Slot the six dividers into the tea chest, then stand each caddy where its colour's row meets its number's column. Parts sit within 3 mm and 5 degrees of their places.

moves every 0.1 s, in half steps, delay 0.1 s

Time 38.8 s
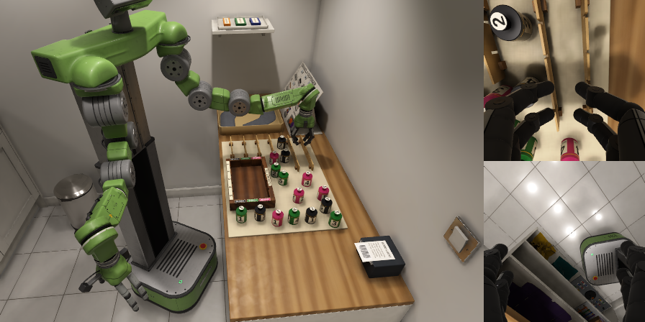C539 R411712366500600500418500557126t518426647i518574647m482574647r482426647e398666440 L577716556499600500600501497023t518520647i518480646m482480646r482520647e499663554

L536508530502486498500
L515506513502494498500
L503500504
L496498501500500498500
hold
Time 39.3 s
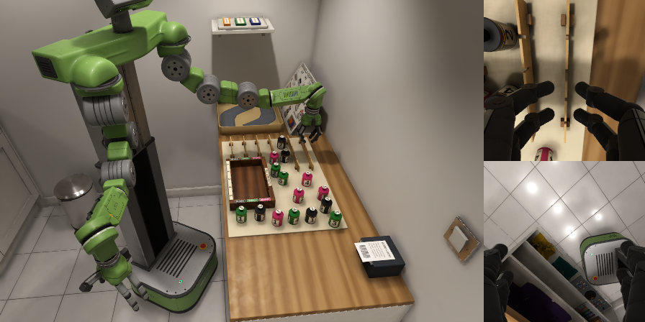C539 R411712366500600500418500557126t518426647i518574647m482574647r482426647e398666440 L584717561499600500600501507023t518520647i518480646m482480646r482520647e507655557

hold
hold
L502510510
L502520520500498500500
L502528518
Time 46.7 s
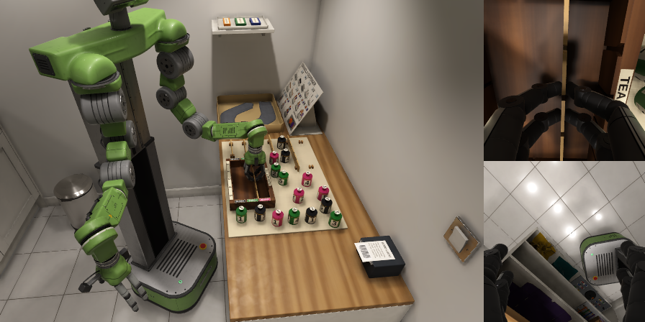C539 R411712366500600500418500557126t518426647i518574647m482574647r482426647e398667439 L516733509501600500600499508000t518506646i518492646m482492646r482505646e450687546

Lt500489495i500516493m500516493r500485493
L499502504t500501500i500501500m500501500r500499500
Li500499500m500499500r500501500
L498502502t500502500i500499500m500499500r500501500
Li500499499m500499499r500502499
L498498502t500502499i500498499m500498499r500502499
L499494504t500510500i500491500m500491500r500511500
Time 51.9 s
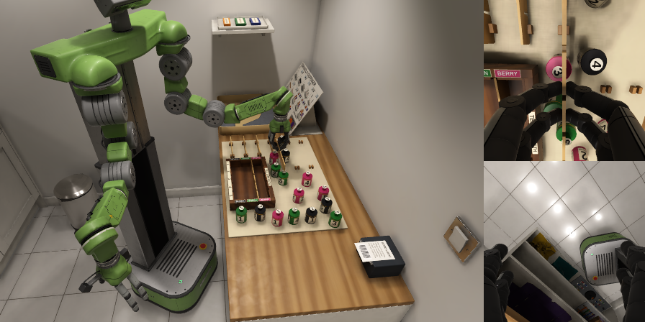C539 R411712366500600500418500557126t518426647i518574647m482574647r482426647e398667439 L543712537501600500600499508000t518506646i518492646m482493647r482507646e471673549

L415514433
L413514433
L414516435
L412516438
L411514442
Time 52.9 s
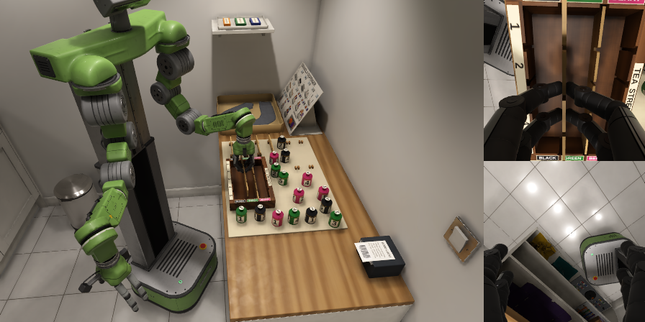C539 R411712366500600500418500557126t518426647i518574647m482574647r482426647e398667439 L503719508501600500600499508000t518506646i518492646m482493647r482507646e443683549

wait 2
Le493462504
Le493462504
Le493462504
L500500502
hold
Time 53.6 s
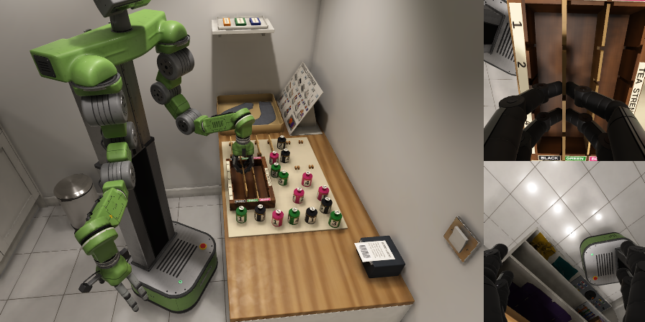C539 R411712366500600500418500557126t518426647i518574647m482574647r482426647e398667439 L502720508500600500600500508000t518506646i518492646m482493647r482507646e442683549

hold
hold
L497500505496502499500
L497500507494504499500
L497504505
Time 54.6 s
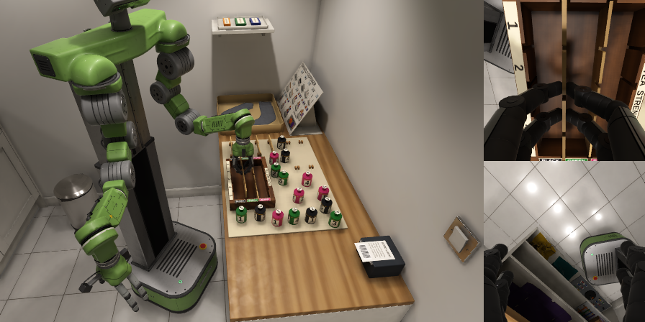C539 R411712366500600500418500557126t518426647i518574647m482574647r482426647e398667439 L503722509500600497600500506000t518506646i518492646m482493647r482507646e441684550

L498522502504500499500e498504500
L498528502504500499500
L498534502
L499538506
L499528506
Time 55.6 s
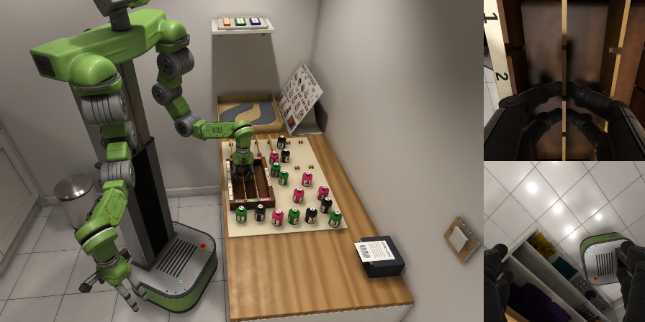C539 R411712366500600500418500557126t518426647i518574647m482574647r482426647e398667439 L503732508500600500600500506000t518506646i518493646m482493647r482507646e440688550

Lt500484492i500524487m500525486r500476486
L499498504t500495497i500509496m500509496r500491496
Lt500501500i500499500m500499500r500501500
Lt500501500i500499500m500499500r500501500
Lt500501500i500498500m500498500r500501500
L498498502t500502500m500498500r500502500
L498494502t500506499i500495499m500494499r500505499
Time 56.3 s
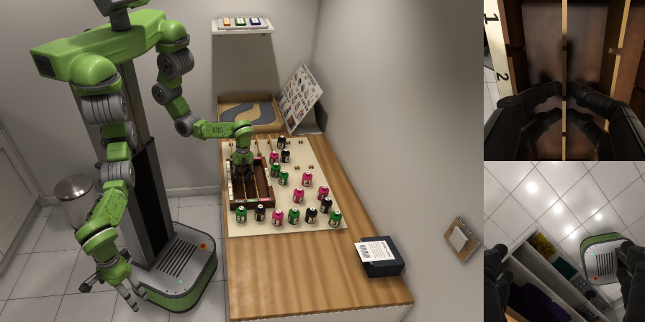C539 R411712366500600500418500557126t518426647i518574647m482574647r482426647e398667439 L502732508500600500600500506002t518508647i518490646m482491647r482509647e440688550

L498488502t500511500i500489500m500489500r500511500
L500478502i500491500r500509500
L498464502m500494500
L498446502
L498436502r500501500
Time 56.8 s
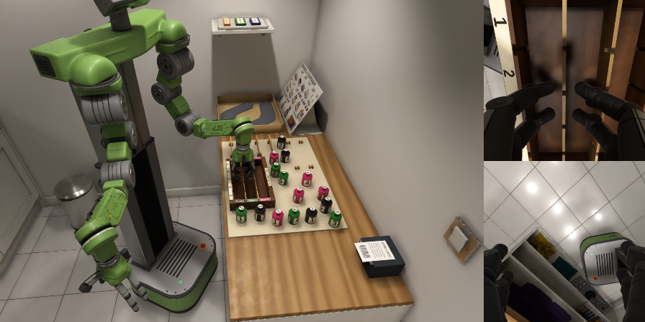C539 R411712366500600500418500557126t518426647i518574647m482574647r482426647e398667439 L502728509500600500600500506022t518519647i518481646m482481647r482519647e441686550

L498444502
L500460502
L500478502
hold
hold
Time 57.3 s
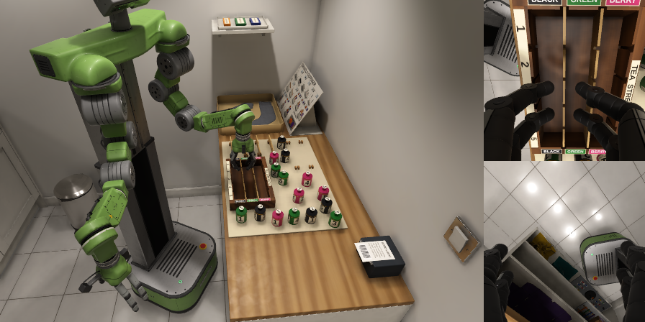C539 R411712366500600500418500557126t518426647i518574647m482574647r482426647e398667439 L502715509500600500600500506023t518520647i518480646m482480647r482520647e442679549

hold
B500500501
B500498507
B499494519
L498500500 B499489533
B499485546
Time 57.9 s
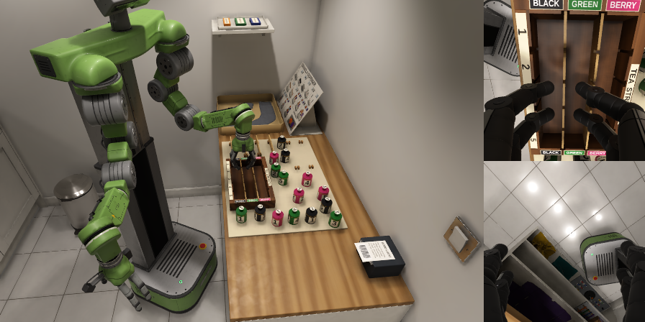C539 R415712365500600500417500555126t518426647i518574647m482574647r482426647e399667439 L502715511500600500600500508023t518520647i518480646m482480647r482520647e441679549

B499481557
B499478566
B499477571
B499476575
B499476575
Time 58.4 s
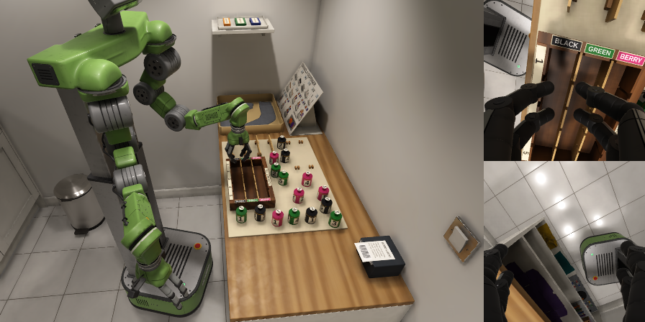C539 R439712363500600500408500538126t518426647i518574647m482574647r482426647e412667432 L498715522500600500596500527023t518520647i518480646m482480647r482520647e429679549

B499477573
B499478568
B499480561
B500483551
B500488539
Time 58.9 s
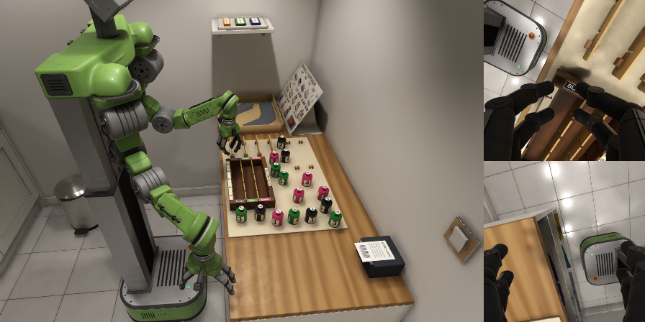C539 R473712369500600500401500513126t518426647i518574647m482574647r482426647e429667428 L488715538500600500586500551023t518520647i518480646m482480647r482520647e414679545

B499492526
B499496512
hold
hold
hold
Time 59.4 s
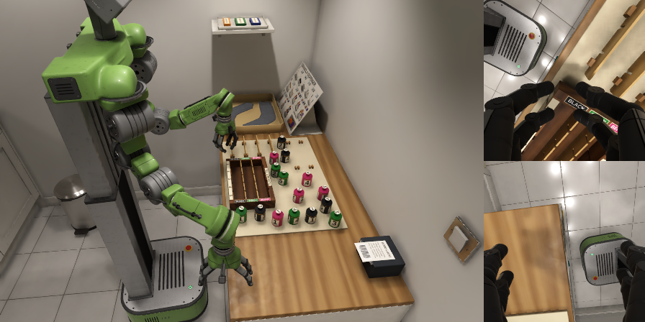C539 R486712373500600500400500502126t518426647i518574647m482574647r482426647e434667427 L483715543500600500580500560023t518520647i518480646m482480647r482520647e410679543

hold
L518500509500504500500
L540502519500508500500e539490502
L565506528500514500500
L582508535500518498500
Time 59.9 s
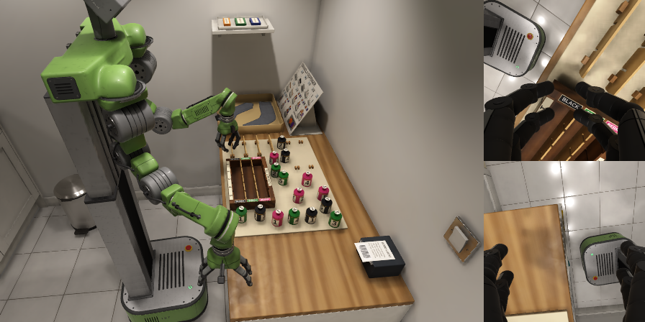C539 R486712373500600500400500502126t518426647i518574647m482574647r482426647e434667427 L487716544500600500582500558023t518520647i518480646m482480647r482520647e414678543

L591508539500524498500
L594506543500530498500
L594506541500532498500
L591506539502534498500
L591506539502534498500
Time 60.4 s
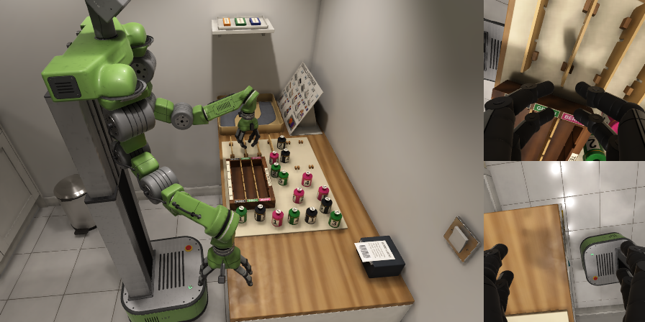C539 R486712373500600500400500502126t518426647i518574647m482574647r482426647e434667427 L512718554499600499593501537024t518520647i518480646m482480647r482520647e437674547

L593506539501532496500
L591506539499526496500
L585508538499520496500
L567512530501514496500
L542516518502508498500
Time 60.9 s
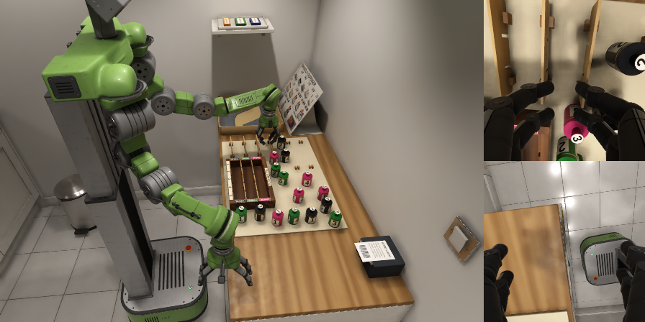C539 R486712373500600500400500502126t518426647i518574647m482574647r482426647e434667427 L534720563499600500599501514024t518520647i518480646m482480647r482520647e461664552

L518526509
L503532504
L498522500
hold
L498500500
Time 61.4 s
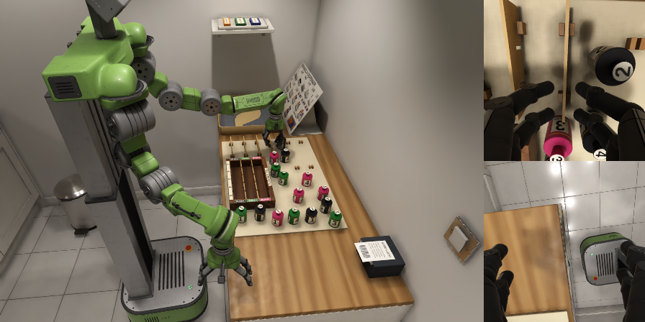C539 R486712373500600500400500502126t518426647i518574647m482574647r482426647e434667427 L542727566499600500600501508024t518520647i518480646m482480647r482520647e466662554

hold
L496500501t500497500i500502500m500503500r500497500
L496512503500502498500t500495500i500504500m500505500r500495500
L495526503t500495500m500505500r500495500
L495530503t500495500i500504500m500505500r500495500
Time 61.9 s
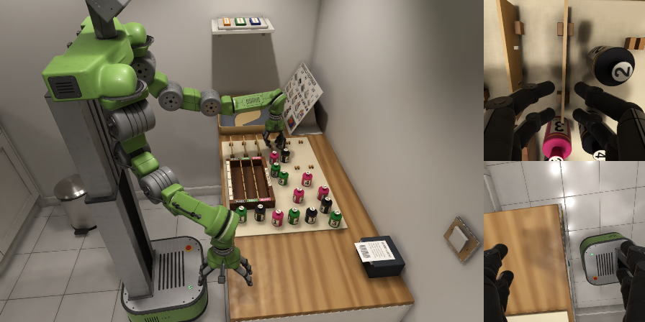C539 R486712373500600500400500502126t518426647i518574647m482574647r482426647e434667427 L542728566500600500600500508020t518518647i518482646m482482647r482518647e466662554

L498524500t500495500i500504500m500505500r500495500
L498512500t500495500i500504500m500505500r500495500
Lt500495500i500504500m500505500r500495500
Lt500495500i500504500m500506500r500495500
Lt500495500i500504500m500506500r500495500
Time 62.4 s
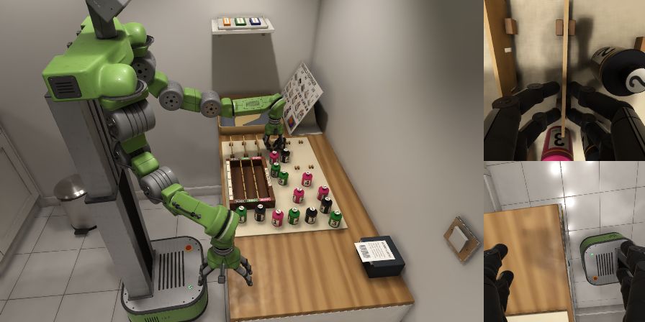C539 R486712373500600500400500502126t518426647i518574647m482574647r482426647e434667427 L542734566500600500600500508008t518511647i518487646m482489647r482511647e466664554

Lt500499500i500504501m500501500r500495500
L498496500i500504500r500499499
L498480500t500495498i500505498m500509496r500493497
L498458500500496500500t500486493i500517491m500522489r500481490
L495428495500486500500t500478488i500527484m500531482r500471483
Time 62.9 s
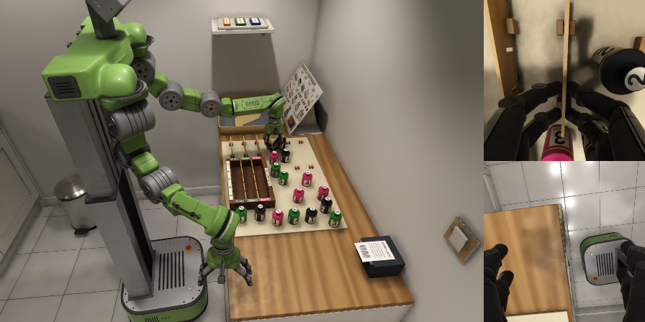C539 R486712373500600500400500502126t518426647i518574647m482574647r482426647e434667427 L542732566500600500600500508001t518508647i518491647m482491647r482508647e466664554

L491408485500474500500t500477486i500530481m500533479r500468479
L487410464500466500500r500468480
L481428445498464502500t500479488m500532480
L479458433498462502500
L478484429500462502500
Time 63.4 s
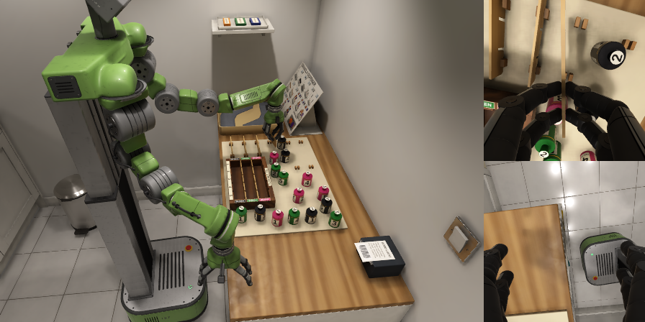C539 R486712373500600500400500502126t518426647i518574647m482574647r482426647e434667427 L540713561501600500596499527000t518505646i518492646m482493647r482507646e463661550

L478500431500462502500
L479506435498462500500
L480508439498462500500
L481508443500462500500
L481506445500462500500
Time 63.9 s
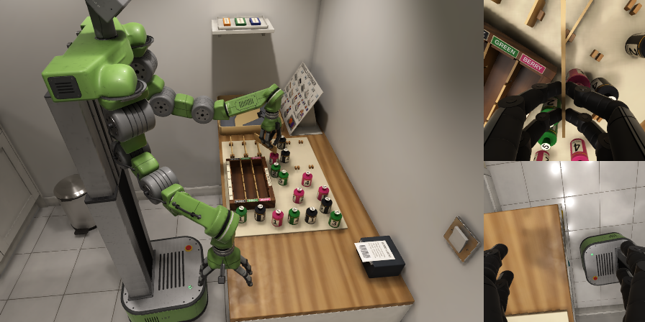C539 R486712373500600500400500502126t518426647i518574647m482574647r482426647e434667427 L535711541500600500579500562000t518506646i518492646m482493647r482507646e459665542

L481506445498462500500
L481506445498462500500
L481508445500464500500
L481508445500464500500
L480506441498462500500
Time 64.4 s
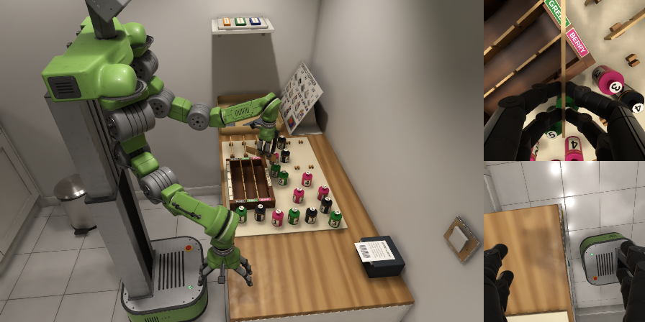C539 R486712373500600500400500502126t518426647i518574647m482574647r482426647e434667427 L530713526501600500552499585000t518506646i518492646m482493647r482507646e455669536

L479506437498462500500
L479508433498462500500
L477508427500462500500
L474510420500462500500
L470510410498464500500
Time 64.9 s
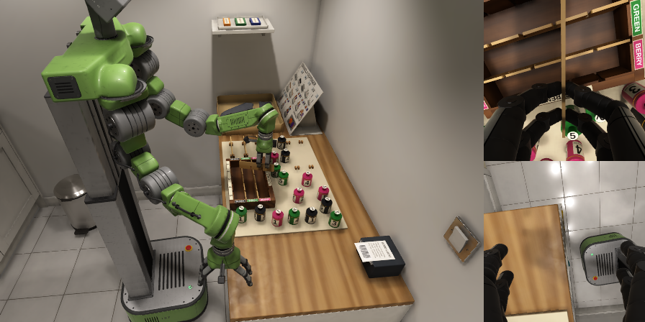C539 R486712373500600500400500502126t518426647i518574647m482574647r482426647e434667427 L525716508500600500519500598000t518506646i518492646m482493647r482507646e453673528

L470512408498468500500
L475512427500474500500
L482512452500482500500
L491506477
L497502495498498500500
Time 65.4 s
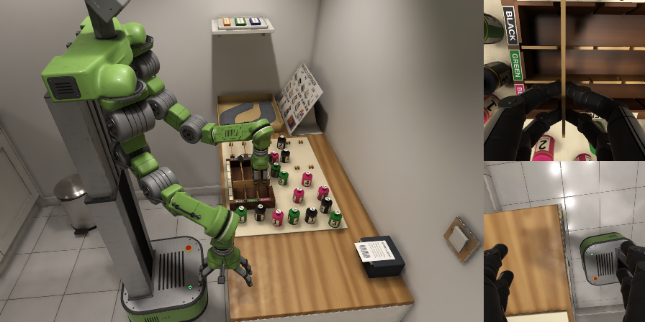C539 R486712373500600500400500502126t518426647i518574647m482574647r482426647e434667428 L519719488500600501494499600000t518505646i518492646m482493647r482507646e451675519

hold
hold
hold
L496498501
L494498501499502496500
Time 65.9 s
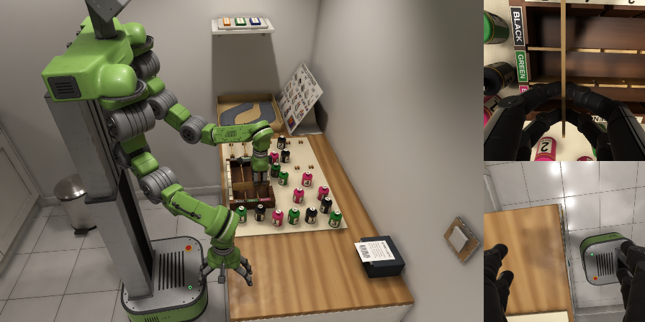C539 R486712373500600500400500502126t518426647i518574647m482574647r482426647e434667428 L519720486500600500492500600000t518506646i518492646m482493647r482507646e451675519

L492496502500506490500
L492498502502506489500
L494506501501504494500
L496510501
L496510501
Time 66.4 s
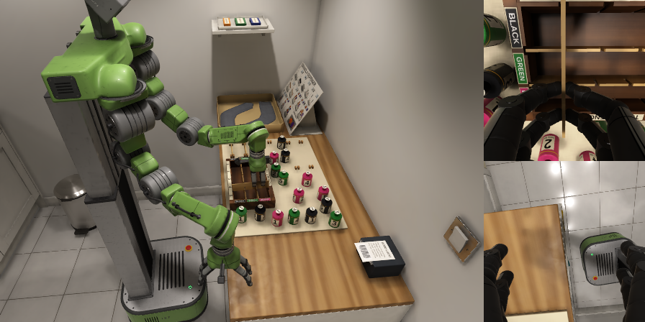C539 R486712373500600500400500502126t518426647i518574647m482574647r482426647e434667428 L518720486506600500495500600000t518506646i518492646m482493647r482507646e448677520

L496510501500500502500
L498512502501500504500
L500518502499500506500
L500526502499500506500i500530480
L500530502499500506500
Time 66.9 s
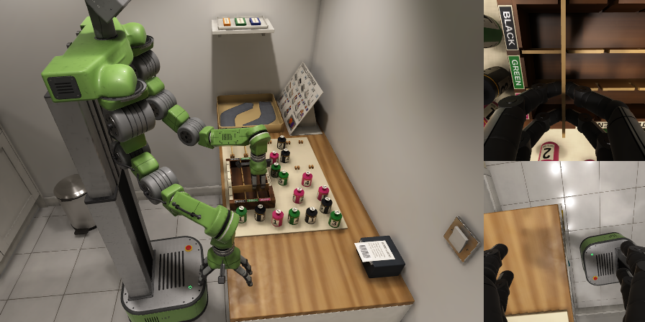C539 R486712373500600500400500502126t518426647i518574647m482574647r482426647e434667428 L518725486502600500496500600000t518506646i518492646m482493647r482507646e449677520

L498532502
L498528502
L498522502
L496514501
hold
